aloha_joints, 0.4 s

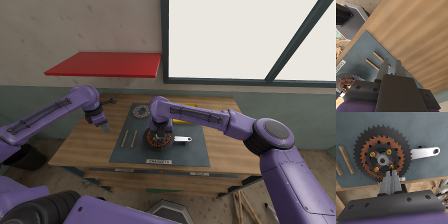R joints 93 1 90 87 -51 -110 -71, 414 111 107, 1 0 -100, 22 -98 0, 4. L joints 112 92 74 120 -48 -118 -155, 397 406 122, 0 0 -100, 68 74 0, 22. Torso joints 730. Base. Head 13 46. Camera 128 18 597, 68 15 -72, 22 -98 0
[1.954, 1.606, 1.299, 2.092, -0.831, -2.062, -2.697, 0.24, 1.631, 0.012, 1.569, 1.511, -0.898, -1.915, -1.242, 0.04, 0.730, 0.000, 0.000, 0.000, 0.220, 0.800]

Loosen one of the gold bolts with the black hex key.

[1.953, 1.605, 1.298, 2.091, -0.835, -2.058, -2.700, 0.24, 1.479, 0.026, 1.703, 1.516, -0.958, -2.094, -1.990, 0.00, 0.731, 0.000, 0.000, 0.000, 0.218, 0.801]
